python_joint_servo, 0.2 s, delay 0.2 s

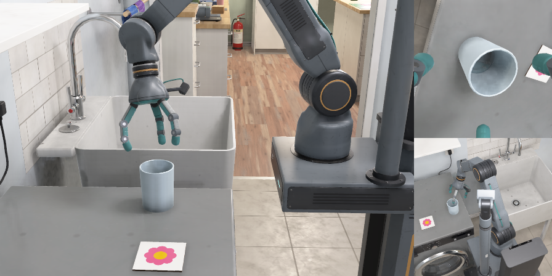R joints -10 27 106 6 65 -107, 484 157 148, -14 31 -94, 13 95 30, 112, tips 0 -64 147, 55 32 147, -55 32 147. Torso joints 520. Camera 329 1230 577, 3 -93 -36, -100 -3 0
arm.servo_j([-0.168, 0.465, 1.847, 0.109, 1.130, -1.867])
arm.gripper.move(0.112)
arm.move_thumb(0.000, -0.064, 0.147)
arm.move_index(0.055, 0.032, 0.147)
arm.move_middle(-0.055, 0.032, 0.147)
torso.move(0.520)

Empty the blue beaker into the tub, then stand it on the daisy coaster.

arm.servo_j([-0.233, 0.505, 1.881, 0.178, 1.026, -1.821])
arm.gripper.move(0.101)
arm.move_thumb(0.000, -0.058, 0.147)
arm.move_index(0.051, 0.029, 0.147)
arm.move_middle(-0.050, 0.029, 0.147)
